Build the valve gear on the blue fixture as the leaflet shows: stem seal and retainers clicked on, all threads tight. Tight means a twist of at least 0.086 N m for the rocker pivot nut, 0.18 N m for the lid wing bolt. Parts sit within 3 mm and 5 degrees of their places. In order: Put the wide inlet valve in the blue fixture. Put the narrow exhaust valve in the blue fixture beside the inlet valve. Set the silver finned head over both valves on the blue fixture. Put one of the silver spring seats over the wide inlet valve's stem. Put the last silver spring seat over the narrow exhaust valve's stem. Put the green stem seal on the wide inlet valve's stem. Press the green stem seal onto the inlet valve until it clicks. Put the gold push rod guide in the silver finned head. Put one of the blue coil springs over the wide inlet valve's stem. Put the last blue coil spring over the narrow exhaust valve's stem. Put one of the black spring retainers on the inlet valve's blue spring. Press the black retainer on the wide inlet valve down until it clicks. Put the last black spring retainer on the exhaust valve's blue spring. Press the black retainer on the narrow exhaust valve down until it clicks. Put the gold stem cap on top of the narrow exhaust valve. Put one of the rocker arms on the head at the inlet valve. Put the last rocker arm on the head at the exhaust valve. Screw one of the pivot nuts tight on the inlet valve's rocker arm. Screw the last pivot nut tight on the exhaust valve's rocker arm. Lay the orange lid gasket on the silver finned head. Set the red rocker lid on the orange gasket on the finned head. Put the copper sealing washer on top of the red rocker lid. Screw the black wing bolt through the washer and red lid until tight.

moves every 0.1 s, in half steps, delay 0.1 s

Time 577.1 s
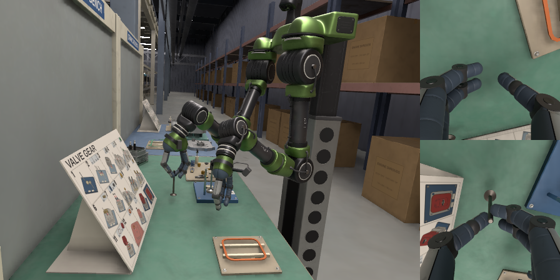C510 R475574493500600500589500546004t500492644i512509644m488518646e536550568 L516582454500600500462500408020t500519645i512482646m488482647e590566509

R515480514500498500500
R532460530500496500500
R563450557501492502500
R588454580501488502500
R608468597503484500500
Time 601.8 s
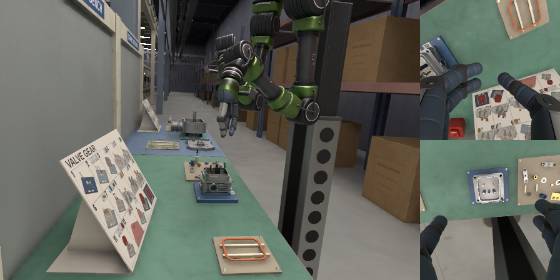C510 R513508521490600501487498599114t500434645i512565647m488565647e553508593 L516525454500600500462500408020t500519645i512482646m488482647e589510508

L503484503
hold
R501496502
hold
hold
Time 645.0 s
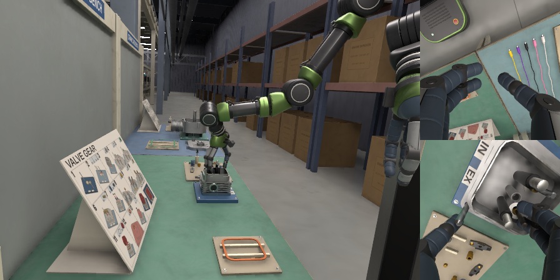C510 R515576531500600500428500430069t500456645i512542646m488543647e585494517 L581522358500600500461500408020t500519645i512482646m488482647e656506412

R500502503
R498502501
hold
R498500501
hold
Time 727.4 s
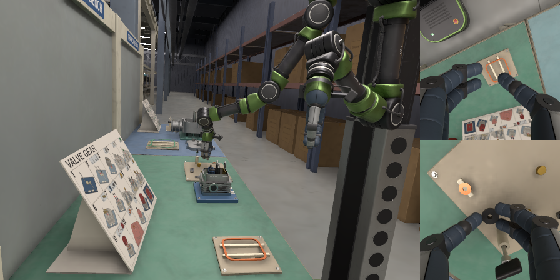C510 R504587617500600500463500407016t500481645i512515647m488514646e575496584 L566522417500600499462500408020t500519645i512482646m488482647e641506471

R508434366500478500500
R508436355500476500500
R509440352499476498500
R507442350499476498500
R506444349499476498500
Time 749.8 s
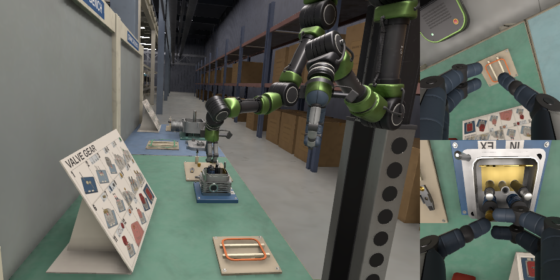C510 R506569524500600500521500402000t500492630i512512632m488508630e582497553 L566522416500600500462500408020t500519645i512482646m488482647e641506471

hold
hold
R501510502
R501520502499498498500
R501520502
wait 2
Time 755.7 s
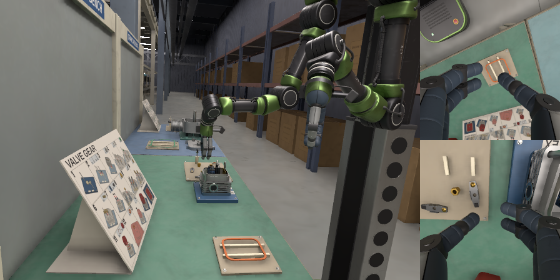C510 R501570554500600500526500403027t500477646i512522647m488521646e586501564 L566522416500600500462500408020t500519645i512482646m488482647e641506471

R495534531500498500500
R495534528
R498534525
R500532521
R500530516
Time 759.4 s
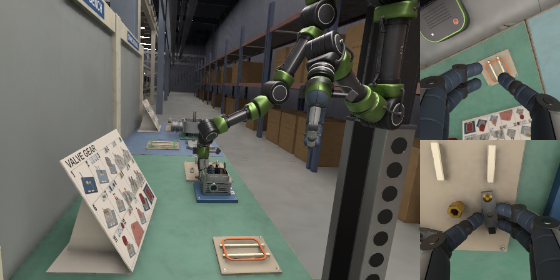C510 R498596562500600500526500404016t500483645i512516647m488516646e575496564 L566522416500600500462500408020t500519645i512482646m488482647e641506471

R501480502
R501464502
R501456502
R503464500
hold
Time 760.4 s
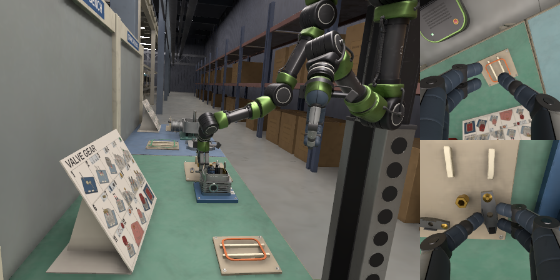C510 R498589562500600500526500404016t500483645i512516646m488516646e580498565 L566522416500600500462500408020t500519645i512482646m488482647e641506471

R507442483500502500500
R517408459500504500500
R526394432500508500500
R537392406500510500500
R542400387500512500500
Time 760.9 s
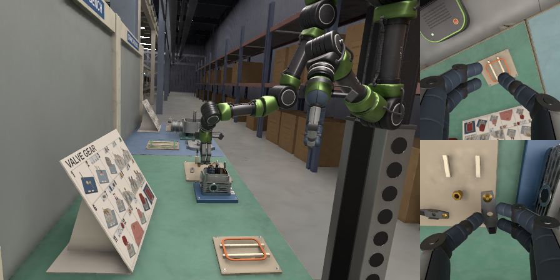C510 R501575555500600500524500403016t500483645i512516646m488516646e585500565 L566522416500600500462500408020t500519645i512482646m488482647e641506471

R548414373499512498500
R549428364499514498500
R550448360499514498500
R550468366499514498500
R543498391500512500500
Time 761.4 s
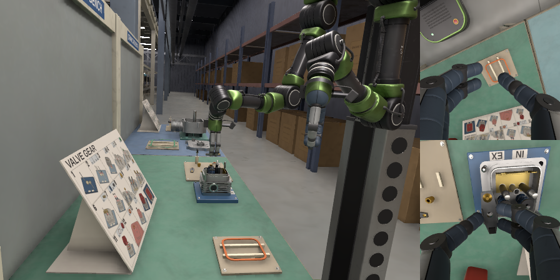C510 R510559529499600500515500401016t500483645i512516646m488516646e587500558 L566522416500600500462500408020t500519645i512482646m488482647e640506471

R531518423
R518522457
R508514482499502498500
hold
hold
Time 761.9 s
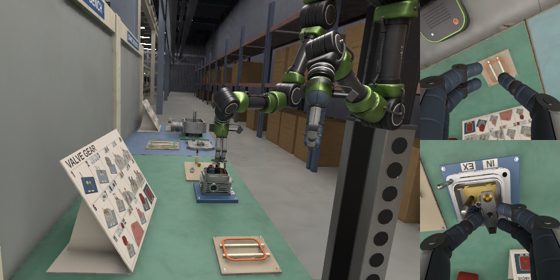C510 R515562516500600500510500401016t500483645i512516646m488516646e586498551 L566522416500600500462500408020t500519645i512482646m488482647e641506471

R501498502
hold
R501502502
R501510502
R501518502
R501520502
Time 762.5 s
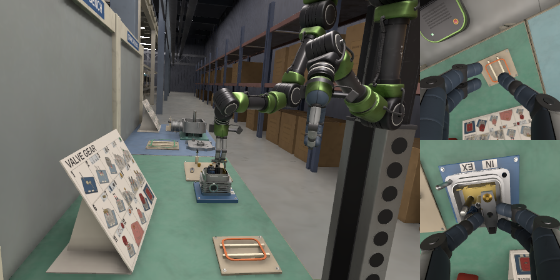C510 R515562516500600500510500401016t500483645i512516646m488516646e585498551 L566522416500600500462500408020t500519645i512482646m488482647e641506471

R501522502
R501520502
R503516503
hold
R503504503
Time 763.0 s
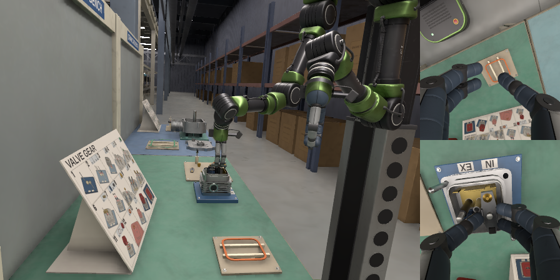C510 R515567516500600500510500401016t500483645i512516646m488516646e585498550 L566522416500600500462500408020t500519645i512482646m488482647e641506471

hold
hold
hold
Rt500503499i500497499m500497499
Rt500501500i500499500m500499500
R503498500t500499500i500501500m500501500
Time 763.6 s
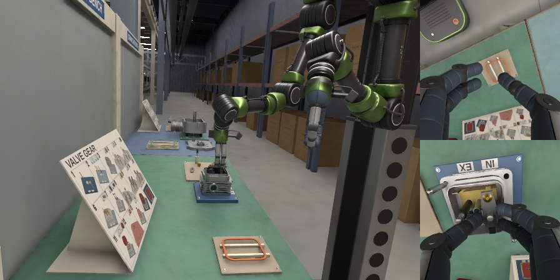C510 R515568516500600500510500401016t500483645i512516646m488516646e585498550 L566522416500600500462500408020t500519645i512482646m488482647e641506471

Rt500498500i500502500m500502500
Rt500498500i500503500m500503500
R501498502i500502500m500502500
Ri500501500m500501500
R501490502t500499500
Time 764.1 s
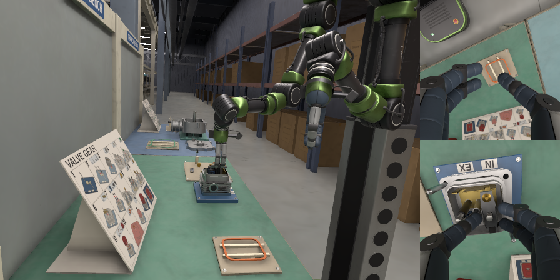C510 R515568516500600500510500401021t500481646i512519647m488519647e585498550 L566522416500600500462500408020t500519645i512482646m488482647e641506471

R501480502
R501468502
R501462502
R503470503
hold
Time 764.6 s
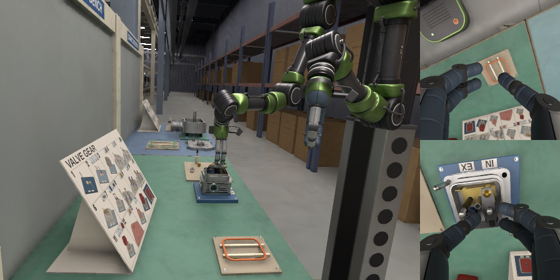C510 R515563516500600500510500401022t500480646i512519647m488519647e585498551 L566522416500600500462500408020t500519645i512482646m488482647e641506471

hold
R501498502
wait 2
R499490511492518512500t500498500i500502500m500502500
R496480522483538526500
R493480538472564535500m500502500
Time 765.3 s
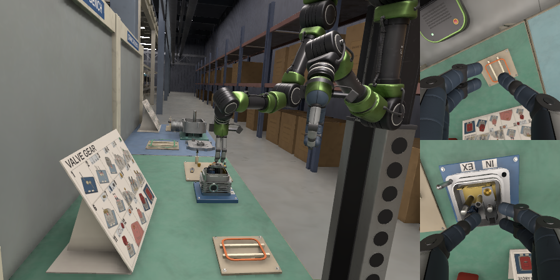C510 R515561516499600499509499400023t500479646i512520647m488519647e586498551 L566522416500600500462500408020t500519645i512482646m488482647e641506471

R490486549465582539500
R488496556461592534500
R486504557458598528500
R483508557459602517500
R479510558461606504500
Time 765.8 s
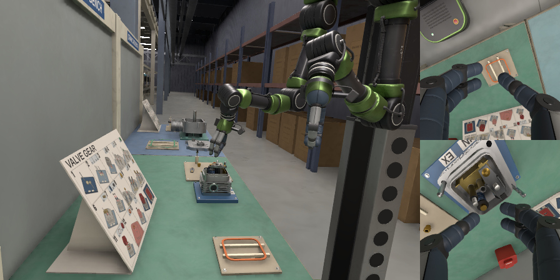C510 R512559524470594485459473413026t500478646i512521647m488521647e595503562 L567522416500600500462500408020t500519645i512482646m488482647e640506471

R478512559462606493500
R478514559463606488500
R478516559463606485500
R478516559463608482500
R478514559466608479500
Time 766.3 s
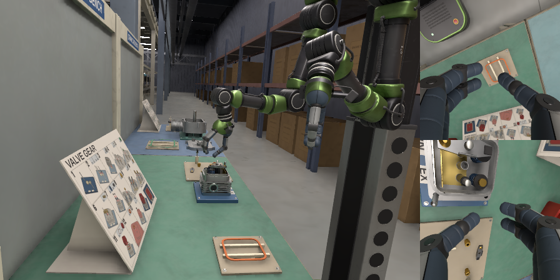C510 R507562536461591487413459474026t500478646i512521647m488521647e595504567 L566522416500600500462500408020t500519645i512482646m488482647e640506471

R478516559467608478500
R478516559470608475500
R478520559473608473500
R476518558476608470500
R476518555481608469500
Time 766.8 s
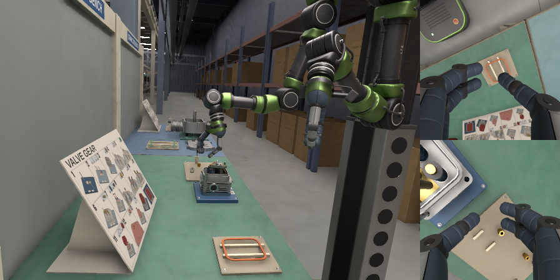C510 R502566548469595494418476551026t500478646i512521647m488521647e590503571 L566522416500600500462500408020t500519645i512482646m488482647e640506471

R476520555484608466500
R476520555488608465500
R478522557491608468500
R478522557495610473500
R479524558496612480500
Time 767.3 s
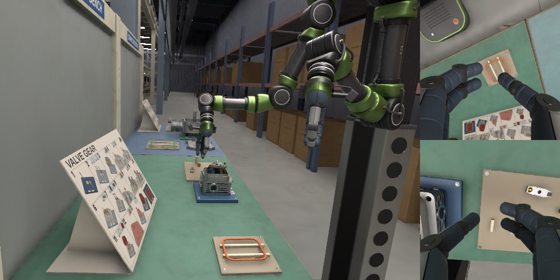C510 R497570560490600499475498597026t500478646i512521647m488521647e583500575 L566522416500600500462500408020t500519645i512482646m488482647e641506471

R478522557498612489500
R479524558499614496500
R479526558500614500500
R479528558500614500500
R479528558501614502500
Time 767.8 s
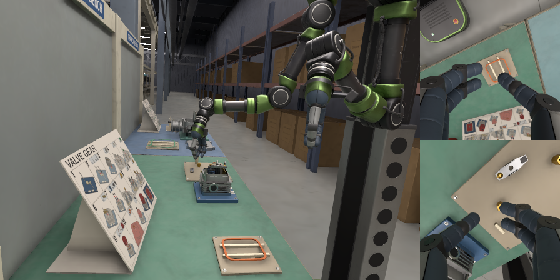C510 R492575572501600500552499585026t500478646i512521647m488521647e585501578 L566522417500600500462500408020t500519645i512482646m488482647e641506471

R479530558501614502500
R481532557503610503500
R481532548503596503500
R485530537503576503500
R491520524503546503500
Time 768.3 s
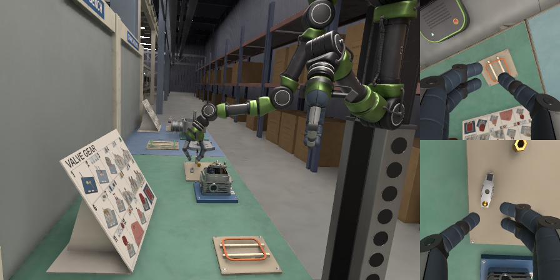C510 R487582583501600499597499522026t500478646i512521647m488521647e586501578 L566522416500600500462500408020t500519645i512482646m488482647e640506471

hold
R501502504503508500500
hold
hold
hold
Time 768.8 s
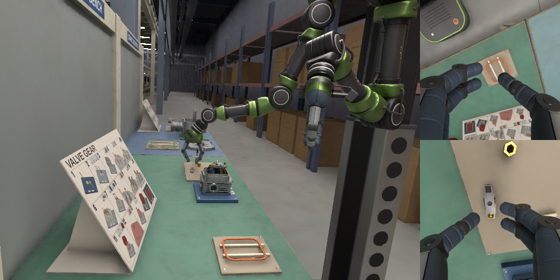C510 R486585586500600500600500502026t500478646i512521647m488521647e585501578 L566522416500600500462500408020t500519645i512482646m488482647e641506471

hold
R501518502
R501536502
R501550502
R501552502
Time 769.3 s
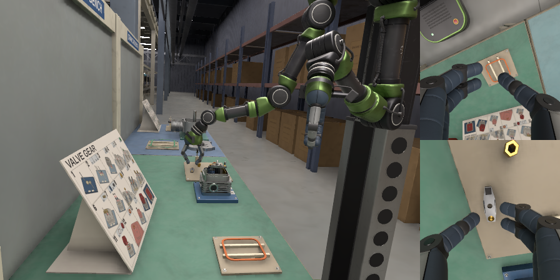C510 R486588586501600500600499502026t500478646i512521647m488521647e584500578 L566522416500600500462500408020t500519645i512482646m488482647e641506471

R501542502
R503532500
hold
hold
hold
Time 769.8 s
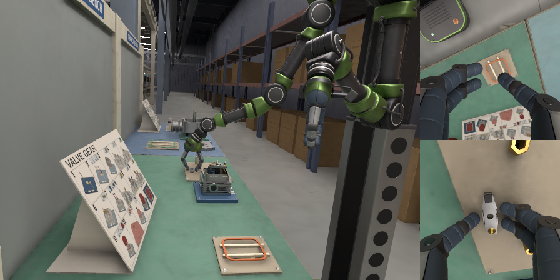C510 R486596586501600500600499502026t500478646i512521647m488521647e579498579 L566522416500600500462500408020t500519645i512482646m488482647e641506471

Rt500499500
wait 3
Rt500504500i500495500m500496500
Rt500505500m500495500
Rt500505500i500495500m500495500
Rt500505500i500494500m500495500
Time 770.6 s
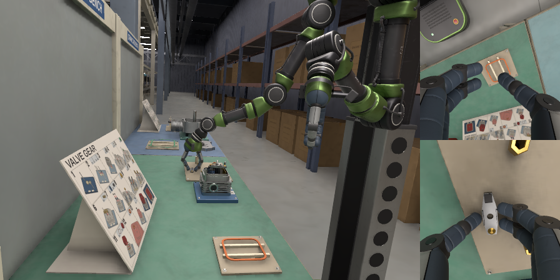C510 R486596586500600500600500502019t500481646i512517647m488518647e579498579 L566522416500600500462500408020t500519645i512482646m488482647e641506471

Rt500501500i500494500m500495500
Rt500503499i500498499m500498499
Rt500504498i500498498m500498498
hold
Rm500498499
R501492502i500497499
R503480500
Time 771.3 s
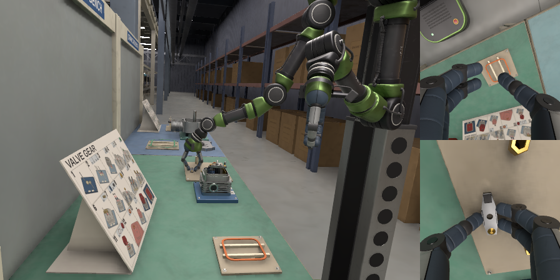C510 R486596586501600500600499502017t500483645i512516646m488517646e579498579 L566522416500600500462500408020t500519645i512482646m488482647e641506471

R500464500
R500454500
R502462499
R503478500
hold
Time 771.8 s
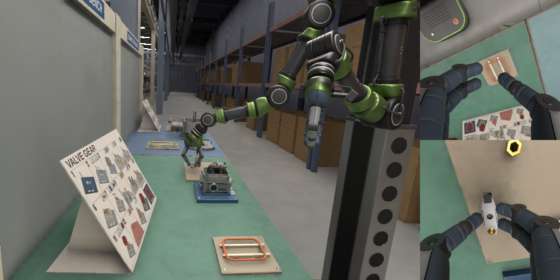C510 R486590586501600500600499502017t500483645i512516646m488517646e582500578 L566522416500600500462500408020t500519645i512482646m488482647e641506471

hold
hold
hold
R510480484498486501500
R518460463498470501500
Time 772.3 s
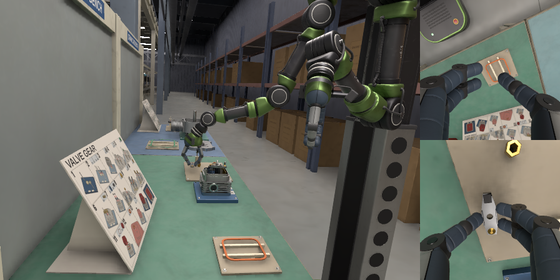C510 R486589586501600500600499502017t500483645i512516646m488517646e583500578 L566522416500600500462500408020t500519645i512482646m488482647e640506471

R533440431500446500500
R546430407500426500500
R556424385500410500500
R560422374497400500500
R561424367497396500500
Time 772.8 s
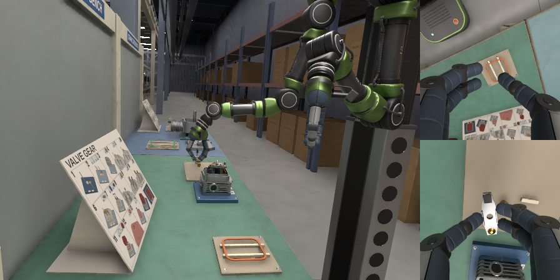C510 R493577570500600501590500544017t500483645i512516646m488517646e593503576 L567522416500600500462500408020t500519645i512482646m488482647e641506471

R563428365499392498500
R564434364499390498500
R566440363499390498500
R564450367497394497500
R559464376497402497500
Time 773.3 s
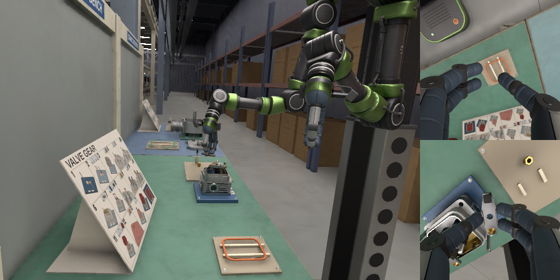C510 R506563543499600501534499594017t500483645i512516646m488517646e598505572 L566522416500600500462500408020t500519645i512482646m488482647e640506471

R548486403497420497500
R534506430499442498500
R521512460499468498500
R511510482
hold
